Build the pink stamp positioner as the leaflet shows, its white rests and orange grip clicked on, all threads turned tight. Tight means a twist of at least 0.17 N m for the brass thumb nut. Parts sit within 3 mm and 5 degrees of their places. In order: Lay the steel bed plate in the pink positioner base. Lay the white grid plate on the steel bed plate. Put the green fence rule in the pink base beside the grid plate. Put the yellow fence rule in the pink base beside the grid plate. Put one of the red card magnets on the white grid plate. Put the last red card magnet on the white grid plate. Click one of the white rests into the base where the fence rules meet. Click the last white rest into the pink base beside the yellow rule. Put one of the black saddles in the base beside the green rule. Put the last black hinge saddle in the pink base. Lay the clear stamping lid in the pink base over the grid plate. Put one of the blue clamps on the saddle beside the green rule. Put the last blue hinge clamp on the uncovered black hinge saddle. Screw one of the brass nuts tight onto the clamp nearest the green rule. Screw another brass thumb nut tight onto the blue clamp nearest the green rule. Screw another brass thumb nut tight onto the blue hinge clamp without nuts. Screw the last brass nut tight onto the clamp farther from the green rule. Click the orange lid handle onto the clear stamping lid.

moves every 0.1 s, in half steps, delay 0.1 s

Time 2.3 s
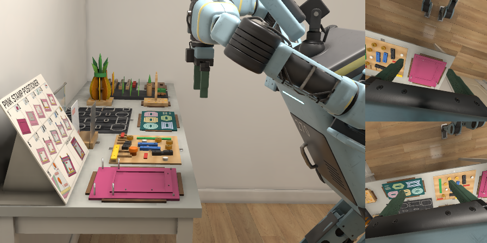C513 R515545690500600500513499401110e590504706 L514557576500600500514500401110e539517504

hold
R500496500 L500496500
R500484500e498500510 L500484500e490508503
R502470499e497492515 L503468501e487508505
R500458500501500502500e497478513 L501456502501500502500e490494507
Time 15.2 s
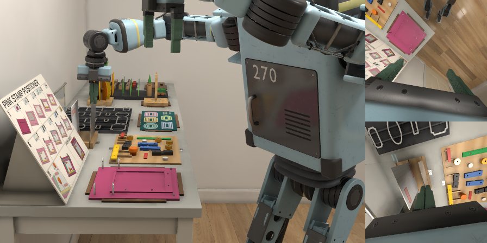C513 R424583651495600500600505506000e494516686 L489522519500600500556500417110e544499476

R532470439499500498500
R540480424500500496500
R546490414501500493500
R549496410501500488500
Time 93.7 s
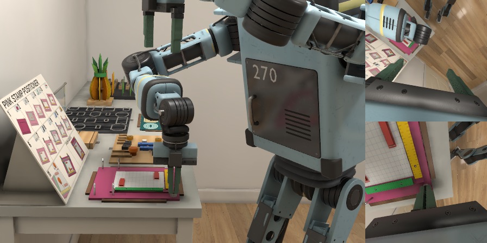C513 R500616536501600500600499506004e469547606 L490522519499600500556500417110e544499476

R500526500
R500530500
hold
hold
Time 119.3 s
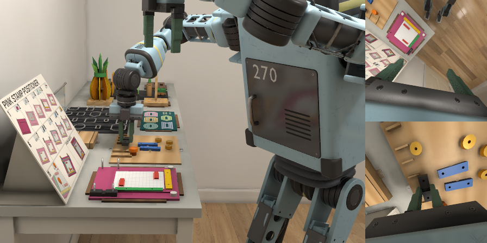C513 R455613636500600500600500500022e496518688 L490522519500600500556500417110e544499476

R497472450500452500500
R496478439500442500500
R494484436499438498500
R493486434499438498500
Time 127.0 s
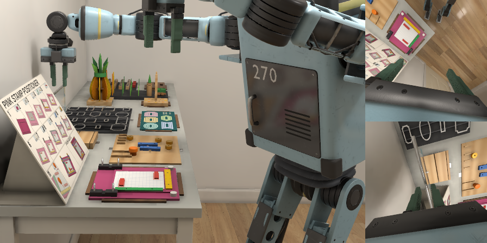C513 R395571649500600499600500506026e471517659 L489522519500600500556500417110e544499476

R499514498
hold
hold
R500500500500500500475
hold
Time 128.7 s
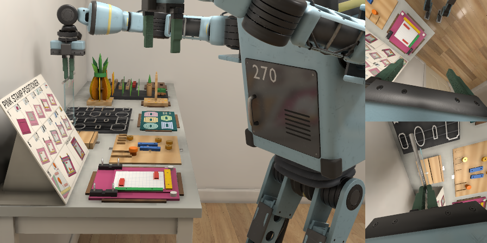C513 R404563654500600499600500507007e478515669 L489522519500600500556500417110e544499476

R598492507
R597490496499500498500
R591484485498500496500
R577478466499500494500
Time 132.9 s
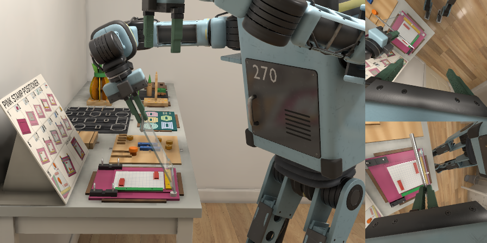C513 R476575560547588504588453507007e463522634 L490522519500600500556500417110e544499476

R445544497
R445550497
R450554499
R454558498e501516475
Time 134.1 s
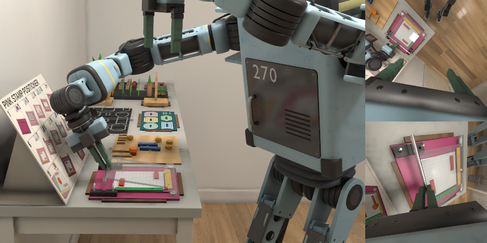C513 R453610558549587503587451506007e465538619 L489522519500600500556500417110e544499476

hold
R500502500
R500500500501500502500
hold
hold
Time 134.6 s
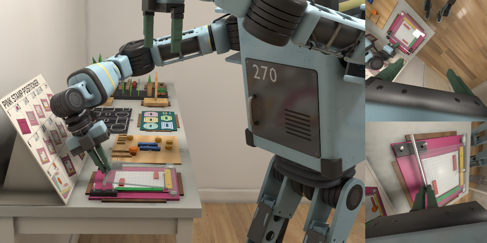C513 R453611558549587504587451506007e465539618 L489522519500600500556500417110e544499476

R499502498501500502506
R499506498
R499512498
R501516497
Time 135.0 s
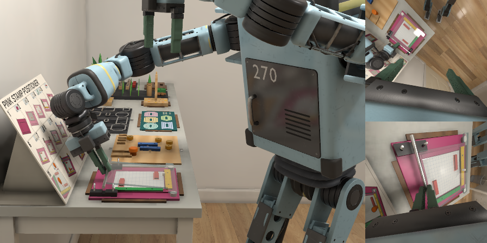C513 R452612558548588504587452506007e465539617 L489522519500600500556500417110e544499476

R501516497
R499514498
R499508498
R499504498
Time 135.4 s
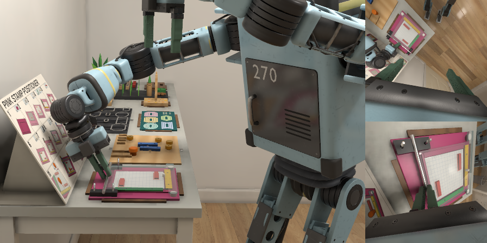C513 R453616557548587504587452507007e466541616 L489522519500600500556500417110e544499476

hold
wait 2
R500502500500502500510
R500502500500502500508
hold
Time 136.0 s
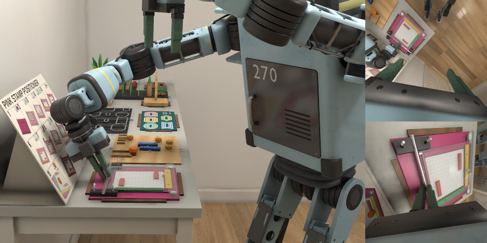C513 R453616557548587504587451506007e466541615 L490522519500600500556500417110e544499476

R500500500500500500500
R500498500
R497492499e496488500
R497482504e494482510
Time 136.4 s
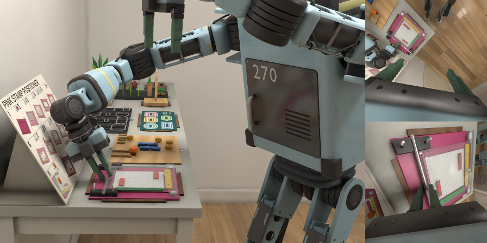C513 R453616557549587504587451506015e466542616 L490522519500600500556500417110e544499476

R497470513500500504500e493480526
R503460528499502507500e494474550
R509454545499502512500
R518458563500502513540
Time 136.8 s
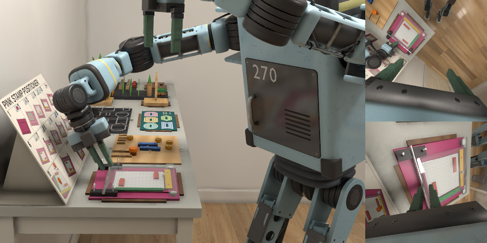C513 R453608561545589503589455506015e465537621 L490522519499600500556500417110e545499476

R526464579501504515540
R529470588499504516540
R531478592499502516540
R534484593500502518500
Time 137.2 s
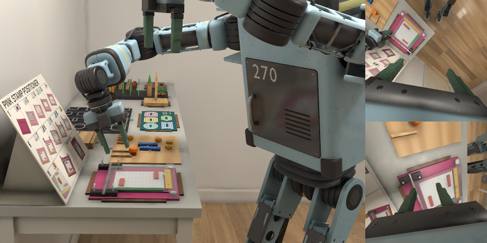C513 R458601579533594502594467503057e467530644 L489522519500600500556500417110e545499476

R534490593500504518500
R534494593499504516500
R533498596499502516500
R532504594499502516500
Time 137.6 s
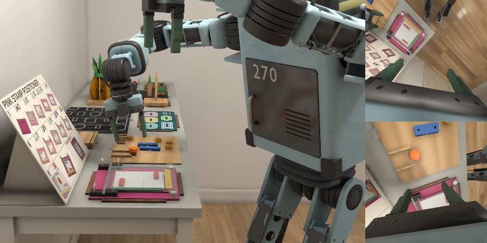C513 R465599599519598501598481501075e477525667 L489522519500600500556500417110e545499476

R534508593499504516500
R534514593499504516500
R532522589501502515500
R525528577499502512500
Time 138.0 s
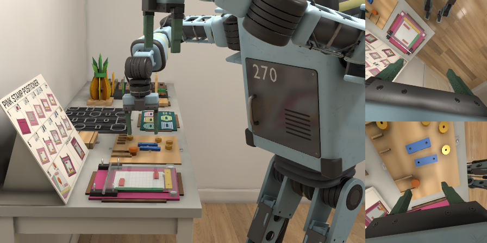C513 R472601620506600500600494498075e493519685 L490522519500600500556500417110e545499476

R520534562499502507500e551488535
R515532542500502504500e532498519
R507526523e513498509
R503516510501500502500e501496502
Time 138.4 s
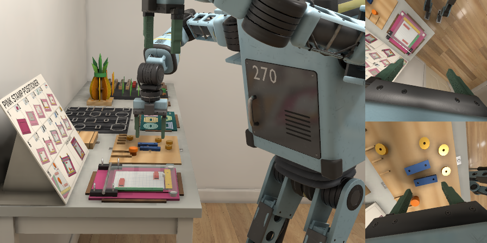C513 R476608632501600500600499497075e504516693 L489522519500600500556500417110e544500476

R502510504
hold
hold
hold
hold
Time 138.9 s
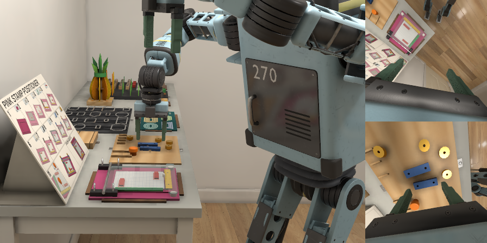C513 R476610633500600500600500497075e504516693 L489522519500600500556500417110e544499476

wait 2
R500506500
R498512501
R498520501500498500500
R497528499
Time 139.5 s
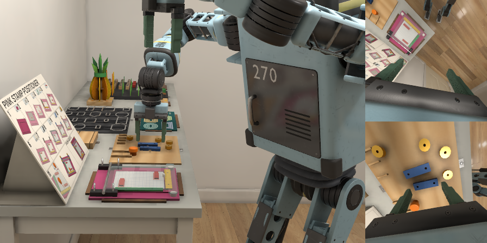C513 R476612633500600500600500497075e503516693 L490522519500600500556500417110e544499476

R497530499
R500526500
R501516502
R501510502
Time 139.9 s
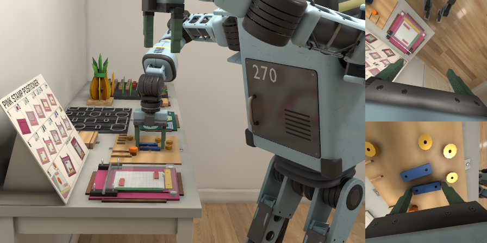C513 R476618633500600500600500498075e500518691 L489522519500600500556500417110e544499476

hold
R499502498
hold
R500500500499500498495
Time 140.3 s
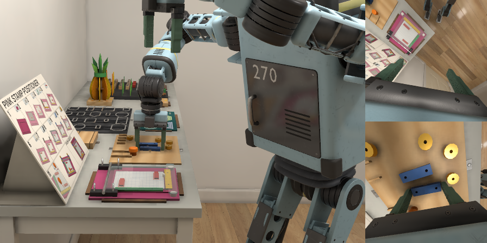C513 R476619633500600500600500498075e500518690 L490522519500600500556500417110e544499476

hold
R500500500500500500495
R500500500501500502495
hold
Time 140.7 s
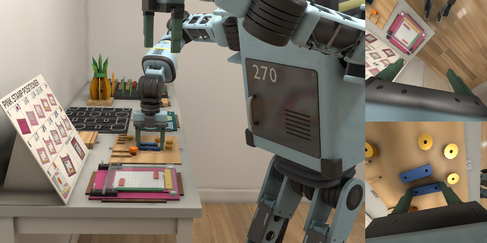C513 R476619633501600500600499498070e500518690 L490522519500600500556500417110e544499476

R500500500500500500495
R500496500
R500492500
R500482496
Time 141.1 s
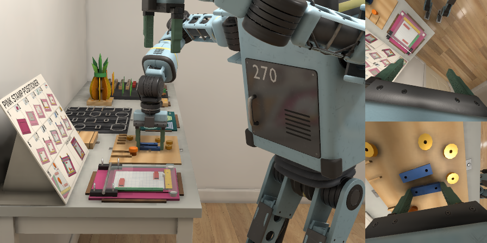C513 R476618633500600500600500498070e500518690 L489522519500600500556500417110e544499476

R496470488
R493462472
R490460449500498500500
R483462428
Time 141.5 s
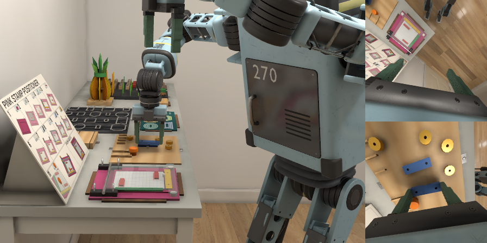C513 R475611628500600500600500498070e500517691 L490522519500600500556500417110e544499476

R480468412499498498500
R478474399499496498500
R476480395
R476484395500498500500e429520417
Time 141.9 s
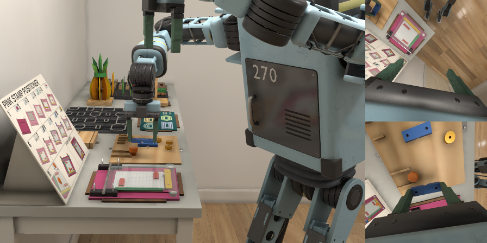C513 R471605608501600500600499501070e489522681 L489522519500600500556500417110e544499476

R478488395500498500500e433514413
R475488394499496503500
R477490393
R475492394500498500500
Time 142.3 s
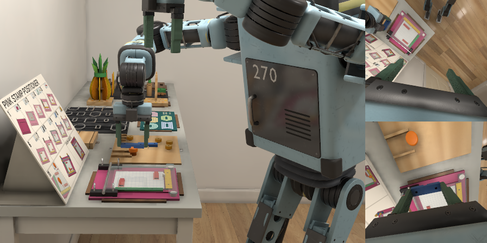C513 R466602585501600500600499503070e474526662 L489522519500600500556500417110e544499476

R475494394500496500500
R475496394
R477498393498498501500e477506397
R476500395498498501500e484504398
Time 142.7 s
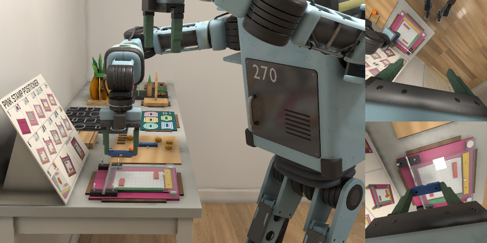C513 R461601562501600500600499504070e465529640 L489522519500600500556500417110e544499476

R476504395e492508396
R481512404500498500500e500512403
R483518417
R488524441498498501500
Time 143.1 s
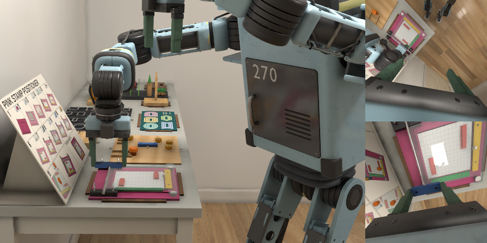C513 R456602540502600500600498506070e464531618 L489522519500600500556500417110e545499476

R492524466
R495518485
R497512495
R500508500
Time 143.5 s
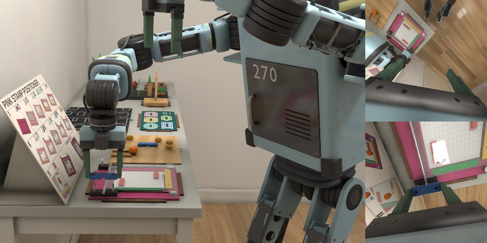C513 R455607533502600499600498507070e465534608 L489522519500600500556500417110e545499476

hold
hold
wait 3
R500502500
R500506500503500501500
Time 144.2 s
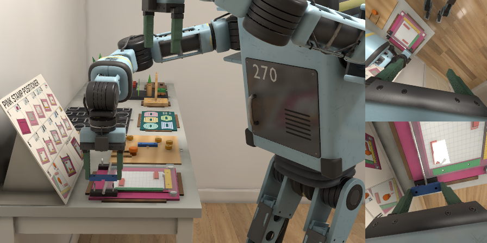C513 R455607533502600499600498507070e465534608 L490522519500600500556500417110e545499476

R500510500
R500514500
R500518500
R500522500
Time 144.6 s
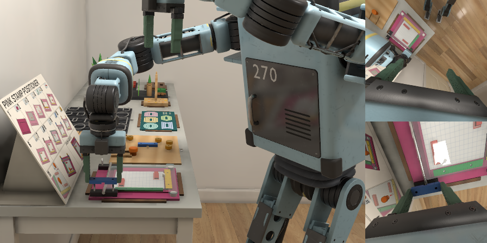C513 R454610533501600500600499507070e466535607 L490522519500600500556500417110e545499476

R500522500
R500520500
R500514500501500502500
R500506500
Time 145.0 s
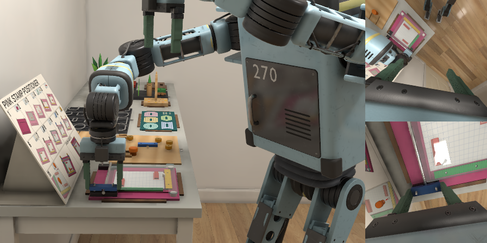C513 R455615533501600500600499507070e466538606 L490522519500600500556500417110e545499476

hold
hold
R500500500500500500510
R500500500500500500508
hold
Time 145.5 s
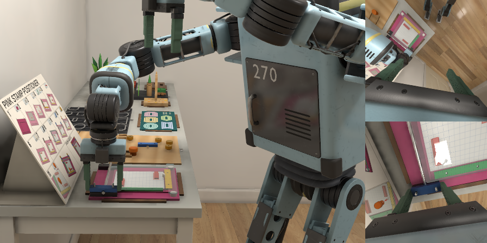C513 R455615533501600501600499507072e467538606 L490522519500600500556500417110e545499476

hold
R500498500
R500492500
R500484504
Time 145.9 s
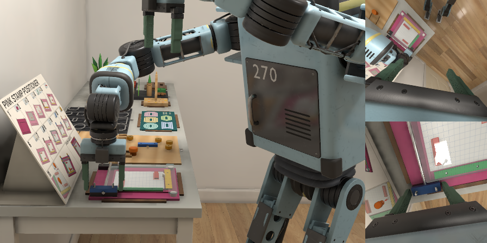C513 R455615533501600501600499507078e467538606 L489522519500600500556500417110e545499476

R502476513
R503474528
R507474548
R512480572e489480575
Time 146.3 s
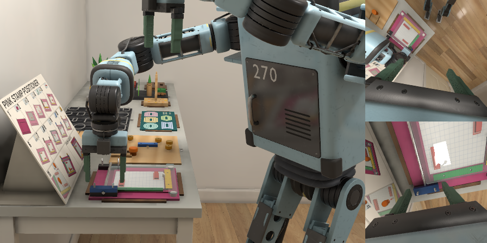C513 R455610537500600500600500507078e465536610 L490522519500600500556500417110e545499476

R515488591e492480591
R518496601499500498503e501486600
R519498605e510488603
R519498605
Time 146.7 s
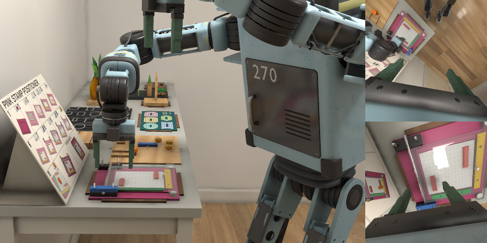C513 R458607557500600500600500507081e464532629 L489522519499600500556500417110e544499476

R519502605
R518502605
R518502605
R518502603
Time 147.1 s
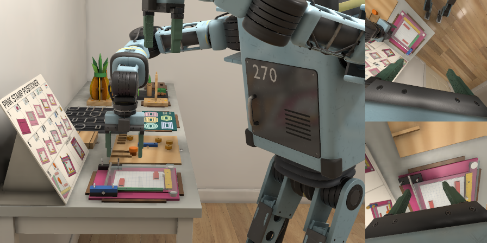C513 R462607580500600500600500507081e469530651 L489522519500600500556500417110e544499476

R519502605
R518502605
R518502605
R517504604
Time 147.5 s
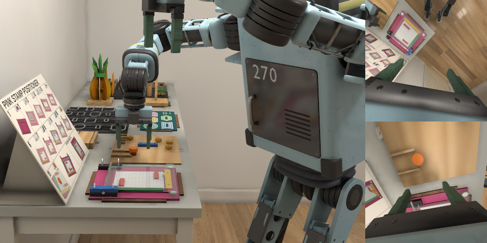C513 R466608603500600500600500507081e480526671 L489522519500600500556500417110e544499476

R518504603
R519506605
R518508603
R515510596
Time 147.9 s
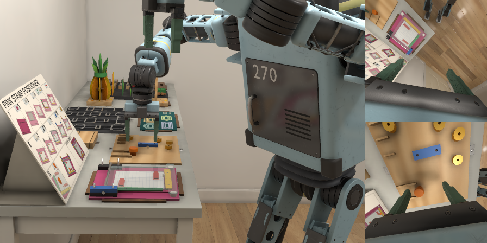C513 R470609626500600500600500507081e496519687 L490522519500600500556500417110e544499476

R512512581e558478535
R509512558e544490525
R505512536e522492512
R503510519e505496502
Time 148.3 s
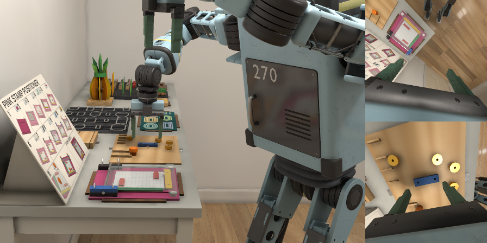C513 R472611642500600500600500507081e508514695 L490522519500600500556500417110e544499476

R501508506
hold
hold
R500500500
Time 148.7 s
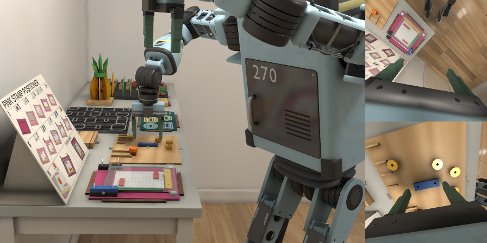C513 R472612643500600500600500507081e509514695 L490522519499600500556500417110e544499476

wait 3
R500504500
R501508502
R501514502499502498500
R500520500
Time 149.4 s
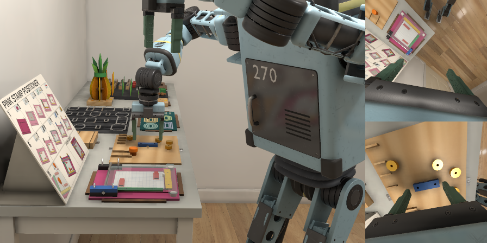C513 R472614644500600500600500506081e508514695 L490522519500600500556500417110e544499476

R502522499
R501518502
R500512500
R500508500
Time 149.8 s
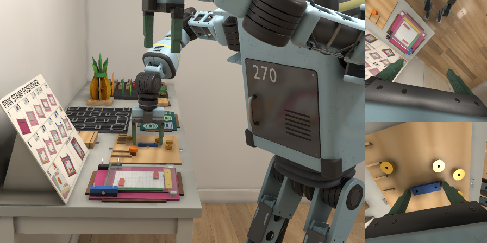C513 R473618644501600500600499506081e506515694 L489522519500600500556500417110e544499476

hold
hold
R500500500500500500495
hold
R500500500500500500495
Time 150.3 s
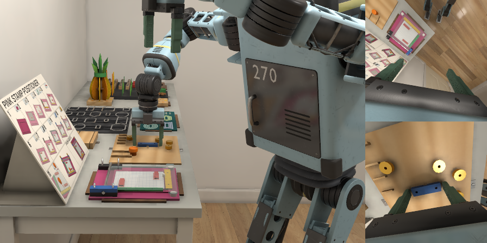C513 R473619643501600500600499506080e506515694 L489522519500600500556500417110e544499476

R500500500500500500495
hold
R500500500500500500495
hold
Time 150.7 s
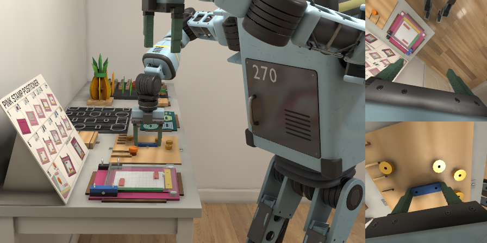C513 R473619643501600500600499506071e506515694 L489522519500600500556500417110e544499476

R500500500500500500495
R500498500
R500494500
R499488498
R498478492
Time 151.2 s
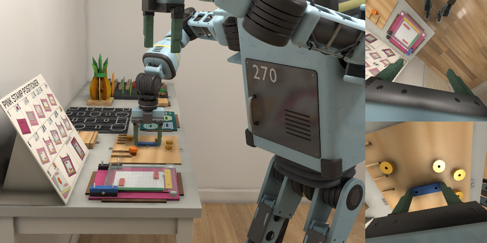C513 R473618644501600500600499506070e506515694 L489522519500600500556500417110e544499476

R495470482
R485464463
R477464442
R471470421
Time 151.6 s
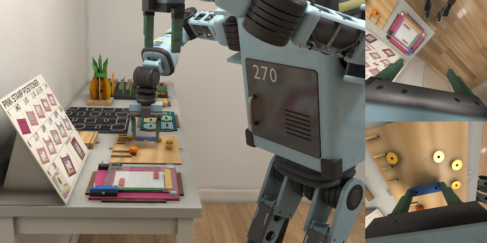C513 R471611638501600500600499506070e506515694 L490522519499600500556500417110e544499476

R466476407
R464482402
R463484400
R463486400
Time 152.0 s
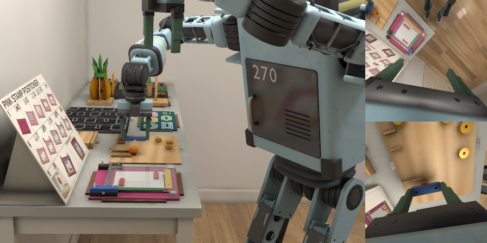C513 R463606617501600500600499506070e493520685 L489522519500600500556500417110e544499476

R463488400e432516424
R463492400
R463496405499500503500
R470504414
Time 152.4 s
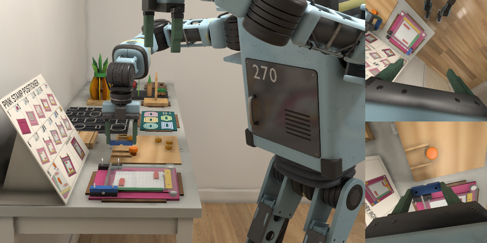C513 R455604596501600500600499506070e478524668 L490522519499600500556500417110e544499476

R476508431
R484512454
R491514473
R496512488
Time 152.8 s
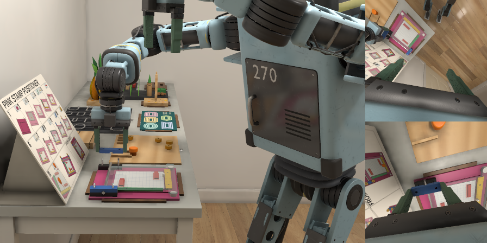C513 R451606582501600500600500506070e470528655 L489522519500600500556500417110e544499476

R499508498
hold
hold
hold
R500500500
